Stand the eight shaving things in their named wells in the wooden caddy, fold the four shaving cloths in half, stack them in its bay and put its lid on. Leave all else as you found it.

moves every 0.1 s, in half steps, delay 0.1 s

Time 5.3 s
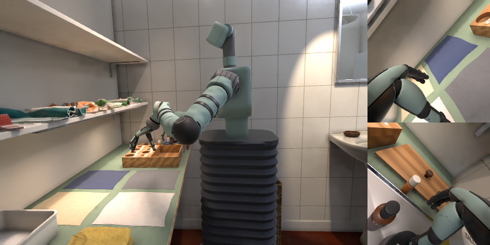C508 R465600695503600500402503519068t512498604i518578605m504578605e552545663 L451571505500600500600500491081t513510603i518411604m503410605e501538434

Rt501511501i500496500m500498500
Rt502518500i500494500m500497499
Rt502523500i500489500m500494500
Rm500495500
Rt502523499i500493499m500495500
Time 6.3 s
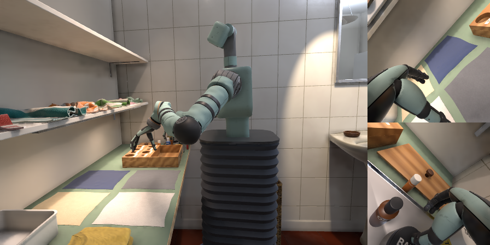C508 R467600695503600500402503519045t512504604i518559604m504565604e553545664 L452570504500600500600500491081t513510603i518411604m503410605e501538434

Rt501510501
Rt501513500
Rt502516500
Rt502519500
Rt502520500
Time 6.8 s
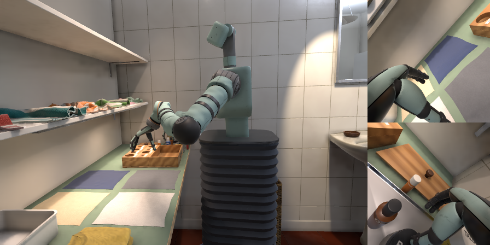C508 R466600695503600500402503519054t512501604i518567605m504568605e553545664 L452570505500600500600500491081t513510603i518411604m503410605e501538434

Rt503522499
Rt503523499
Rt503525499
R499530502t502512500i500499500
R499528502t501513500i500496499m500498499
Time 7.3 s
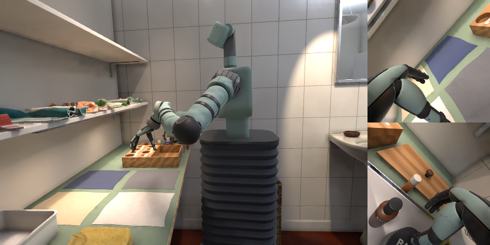C508 R467600695503600500402503519051t512503604i518567605m504568605e553545664 L452570504500600500600500491081t513510603i518411604m503410605e501538434

R499522502t501514500i500495500
R499510502t501512500i500498500m500499500
R499498502t501506501i500506501m500504501
R499484502t501503500i500509500m500506501
R505472498m500506500
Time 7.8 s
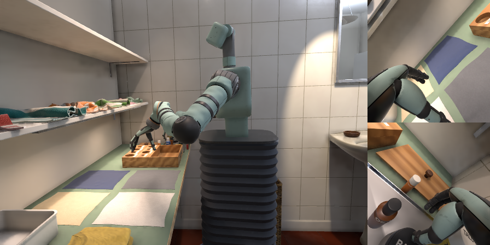C508 R466599695502600500402502519046t512508604i518566606m504568605e555545664 L451570505500600500600500491081t513510603i518411604m503410605e501538434

R520470493t500494500i500508500m500507500
R529476489t500497500i500503500m500503500
R534486489t500493500i500507500m500507500
R534496489t500497500i500503500m500503500
R531500490t500492500i500508500m500508500
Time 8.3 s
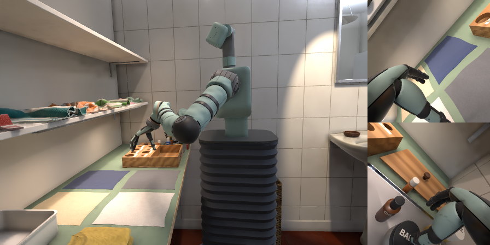C508 R472594693500600500402500519061t513503604i518576606m504576605e563544666 L451570505500600500600500491081t513510603i518411604m503410605e501538434

R528498491t500497500i500503500m500503500
R523498492t500494500i500506500m500506500
R517498494i500503500
R512496495t500496500i500503500m500504500e507506495
R509498496
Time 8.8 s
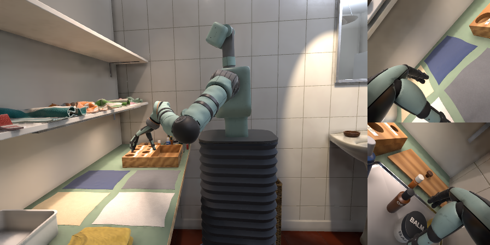C508 R478594692500600500402500519077t512495604i518584606m503584605e570543666 L451570506500600500600500491081t513510603i518411604m503410605e501538434

hold
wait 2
R501496498
hold
R503500499
R502504501
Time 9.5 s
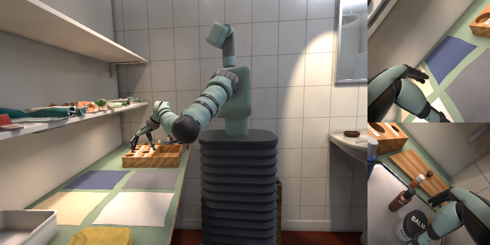C508 R479595691500600500402500519079t512493604i518585606m503585605e571544665 L451570506500600500600500491081t513510603i518411604m503410605e501538434

R502506501
R502506501
R502508501
R502508501t500504501m500499500
R501508498t500501500i500501500
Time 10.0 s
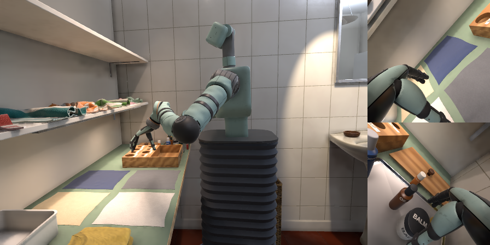C508 R479597692500600500402500519079t512493604i518585606m503585605e570545665 L451570506500600500600500491081t513510603i518411604m503410605e501538434

R501508498t500504501i500499500
R502508501t500509501i500495501m500497500
R502508501t500499500i500500499m500501500
R501508498t500503500i500502499m500499500
R501506498t500495499i500506498m500501500
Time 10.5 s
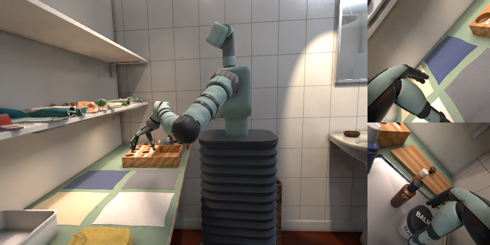C508 R479601692500600500402500519071t512498605i518580607m503584605e569546664 L451570506500600500600500491081t513510603i518411604m503410605e501538434

R503506499t500499500m500499500
R503508499t500497499i500506498
R501508498t500499500i500504499
R501506498t500506501i500501500m500498500
R501502498t500513502i500496501m500496500
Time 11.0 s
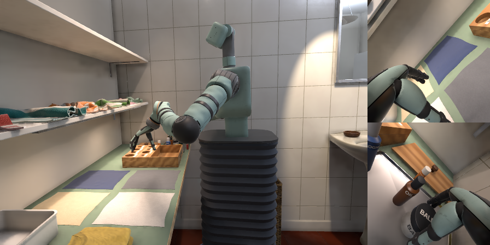C508 R479604692500600500402500519074t512496605i517582606m503583605e569547663 L451570506500600500600500491081t513510603i518411604m503410605e501538434

R501500498t501517501i500493501m500495500
Ri500493501m500496500
Rt500489498i500506498m500503500
Ri500507498
Ri500508498m500500499
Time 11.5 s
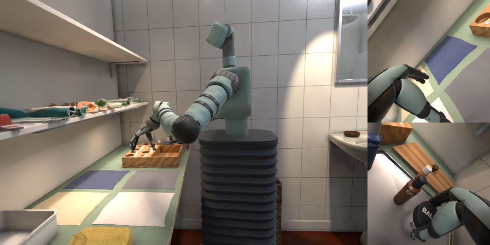C508 R479604692500600500402500519067t513502606i517581606m503581605e569548663 L451570506500600500600500491081t513510603i518411604m503410605e501538434

Rt500500499i500497499m500492500
Rt500509499i500490500m500488500
Ri500489500m500489501
Rt500509500i500489500m500499500
Rt500501500i500499500m500499500
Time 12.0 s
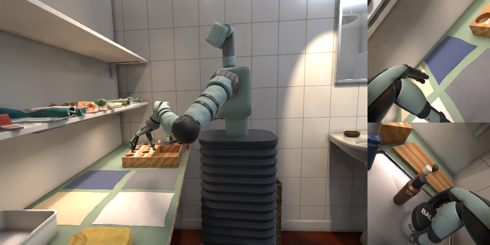C508 R479604692500600500402500519054t513506604i517573606m503571606e569548663 L451570506500600500600500491081t513510603i518411604m503410605e501538434

Rt500504500i500499500m500499499
Rt500510500i500496500m500495499
Rt501516499i500490500m500492499
Rt501516498i500489499m500491499
Rm500491499
Rt501516498i500490499
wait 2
R503490499
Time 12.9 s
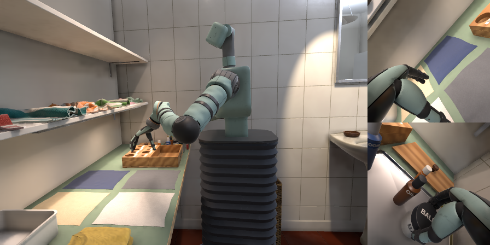C508 R479604692500600500402500519048t513509605i518569606m503569605e569548663 L451570506500600500600500491081t513510603i518411604m503410605e501538434

R503480499
R501462498
R501442498
R501424498
R499412497
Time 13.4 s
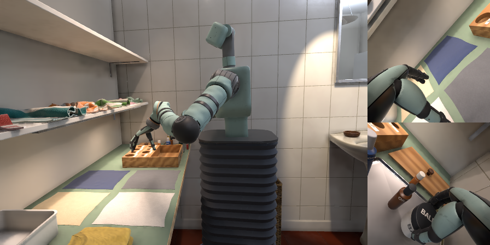C508 R479595692500600500402500519048t513509605i518569606m503569605e570544665 L451570506500600500600500491081t513510603i518411604m503410605e501538434

R493410492
R486416481
R471436461500498500500
R457466442500496500500e465502501
R449486431498494499500e456516493
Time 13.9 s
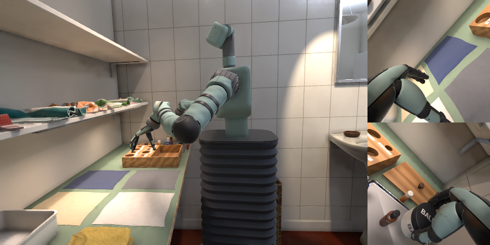C508 R472575684500600501402500518048t513509605i518569606m503569605e568535671 L451570506500600500600500491081t513510603i518411604m503410605e501538434

R448494425e453520490
R448496425499496502500
R450496426499494502500
R450496426500494500500
R450496426
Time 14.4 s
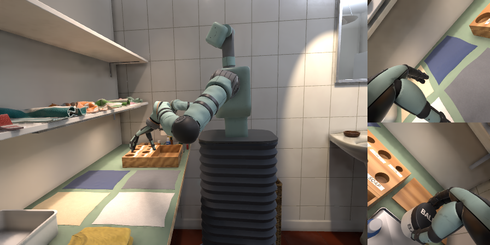C508 R457575664501600500401501513048t513509605i518569606m503569605e553540667 L451570506500600500600500491081t513510603i518411604m503410605e501538434

R450496426499496502500
R450496426499494502500
R452498425
R455500425500496500500
R457500421500494500500
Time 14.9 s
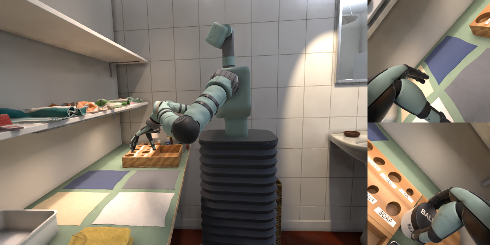C508 R445575645500600500400501510048t513509605i518569606m503569605e540544661 L451570505500600500600500491081t513510603i518411604m503410605e501538434

R460500420499494502500e447518455
R462500421501496503500
R462500419501496503500
R465502419499496502500
R465504419500496500500
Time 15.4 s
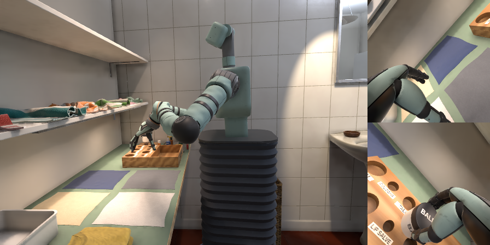C508 R433577623500600500400500505048t513509605i518569606m503569605e526548649 L451570505500600500600500491081t513510603i518411604m503410605e501538434

R465504419500496500500
R465502419499494502500t499517498i499491499m501492499
R467502420499494502500
R467502420
R469504423500496500500
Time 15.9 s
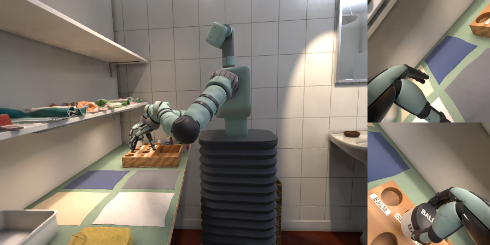C508 R423579600500600500400500501048t512509605i518569605m504569606e513548634 L451570505500600500600500491081t513510603i518411604m503410605e501538434

R471506429
R476512445499498502500
R484520463499498502500t502516498
R491520479
R495512488
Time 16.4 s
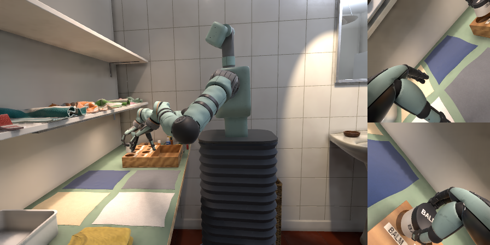C508 R415584584501600500400501498048t513509605i518569605m504569606e504545620 L451571505500600500600500491081t513510603i518411604m503410605e501538434

R500506496
R502500501
hold
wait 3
R503496504
R504498505
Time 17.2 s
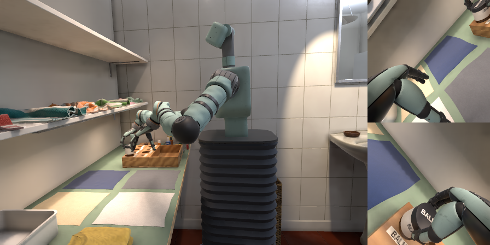C508 R415586583500600500400500498048t513509605i518569605m504569606e504545619 L451570505500600500600500491081t513510603i518411604m503410605e501538434

hold
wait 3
R502496501
R502500501
R501502503
R503504504
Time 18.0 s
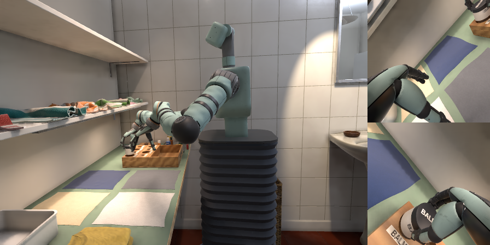C508 R415587584500600500400500498048t513509605i518569605m504569606e504545619 L451570505500600500600500491081t513510603i518411604m503410605e501538434

R503506502
R502506501
R502506501
R502506501
R503506502
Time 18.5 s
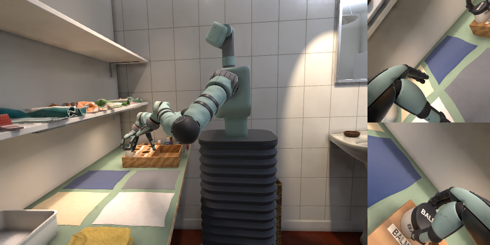C508 R415589584500600500400500498048t513509605i518569605m504569606e505546618 L451570505500600500600500491081t513510603i518411604m503410605e501538434

R503506502
R502506501
R503506499
R503506499
R503506502
